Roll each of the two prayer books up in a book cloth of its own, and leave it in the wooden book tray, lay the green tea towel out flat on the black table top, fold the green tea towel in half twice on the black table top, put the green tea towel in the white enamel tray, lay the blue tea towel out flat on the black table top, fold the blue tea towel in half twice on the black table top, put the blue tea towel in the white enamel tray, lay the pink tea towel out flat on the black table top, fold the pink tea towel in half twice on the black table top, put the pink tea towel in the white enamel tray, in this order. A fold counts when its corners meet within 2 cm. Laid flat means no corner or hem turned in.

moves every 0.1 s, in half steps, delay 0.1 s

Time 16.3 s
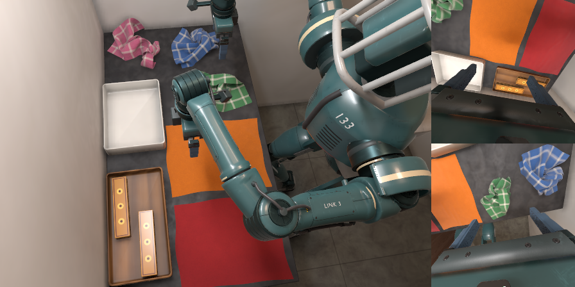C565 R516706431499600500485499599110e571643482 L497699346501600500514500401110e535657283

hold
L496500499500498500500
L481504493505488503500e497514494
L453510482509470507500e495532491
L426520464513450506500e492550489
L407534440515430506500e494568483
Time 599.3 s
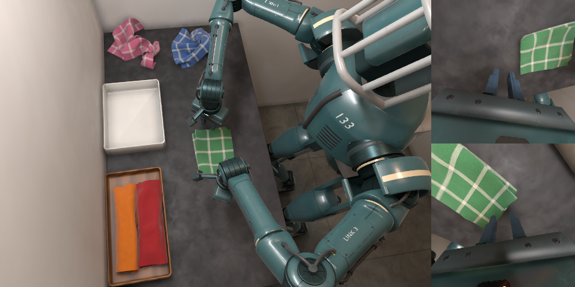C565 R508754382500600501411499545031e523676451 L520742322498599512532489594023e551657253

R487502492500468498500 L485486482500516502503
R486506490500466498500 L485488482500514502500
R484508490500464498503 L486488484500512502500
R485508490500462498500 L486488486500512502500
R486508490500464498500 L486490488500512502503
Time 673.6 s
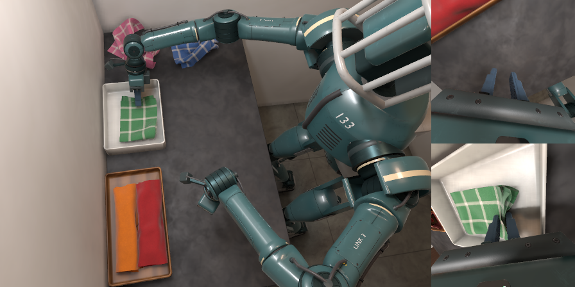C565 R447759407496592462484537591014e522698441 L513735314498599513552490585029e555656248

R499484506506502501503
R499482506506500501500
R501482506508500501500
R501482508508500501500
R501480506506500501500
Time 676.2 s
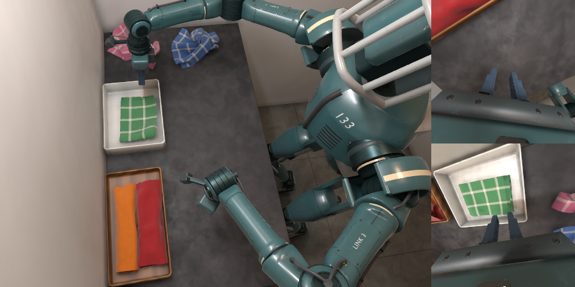C565 R453733413492598481484517597020e525687452 L513735314498599513552490585029e555656248

R485518494505502505500
R481522493507502505503
R477524491507500505500
R474526489507500507503e489500477
R475528491507502507500
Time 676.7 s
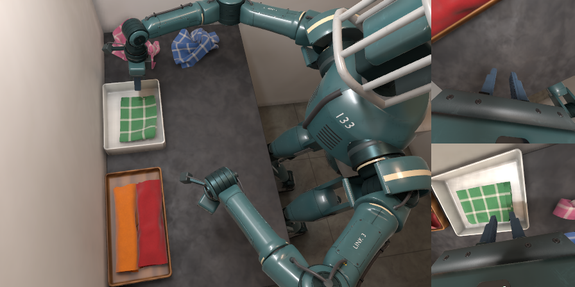C565 R447738410488598487484512598030e522688447 L513735314498599513552490585029e555656248

R474528489507502509500
R474530489507500509500
R475530491507500507505
R477528491507502505500
R481526491507502507500
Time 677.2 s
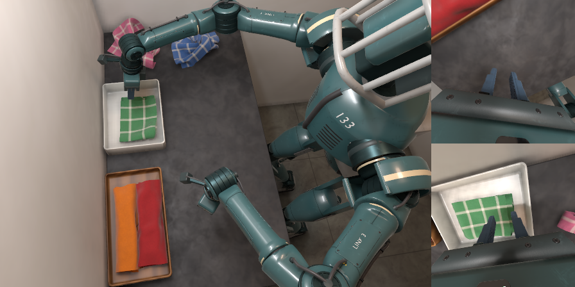C565 R440747408481598493485504599035e520690439 L513735314498599513552490585029e555656248

R485524492505500505500
R487522496505500503500
R490522497505500503500
R494520497503500504500
R496520499
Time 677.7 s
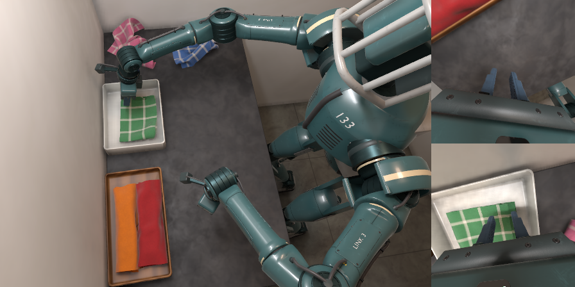C565 R437754406477597498486499599035e519693435 L513735314498599513552490585029e555656248

R496520499500500502500
R496518499502500502500
R496516499
R498512498
R498510500500500502500
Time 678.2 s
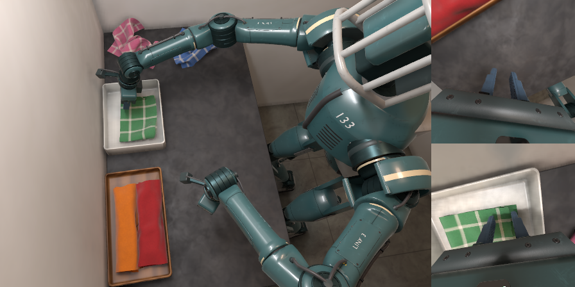C565 R436758406476597499486498599035e518695432 L513735314498599513552490585029e555656248

hold
R500502500
hold
hold
R500502500
R500504500
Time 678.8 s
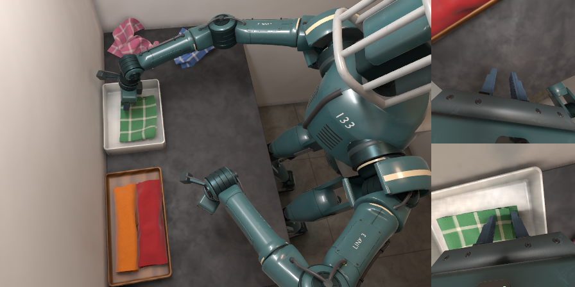C565 R436759406475597499486497599035e519695432 L513735314498599513552490585029e555656248

R500508500
R500508500500500498500
R500506502
R500504502
hold
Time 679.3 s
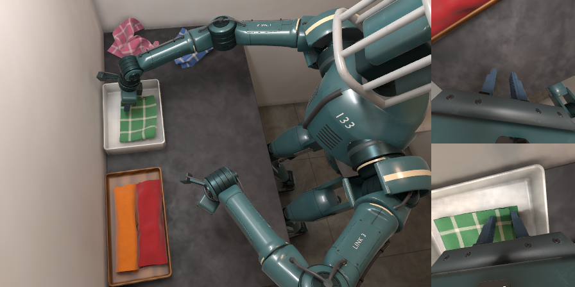C565 R436761406476597499486498599035e518696431 L513735314498599513552490585029e555656248

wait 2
R500502500
hold
R500504500
hold
R500504500
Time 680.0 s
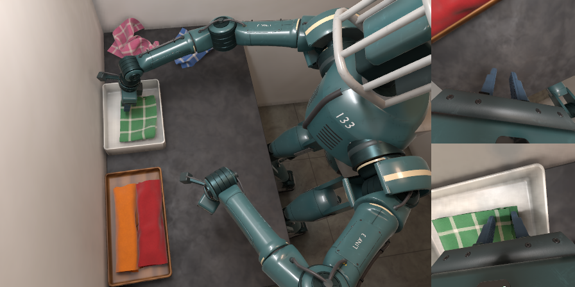C565 R436761406476597499486498599035e519696431 L513735314498599513552490585029e555656248

hold
R500504500
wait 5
R500504498502500500495
hold
R501504496500500500494
R501504496
R501502496500500500495
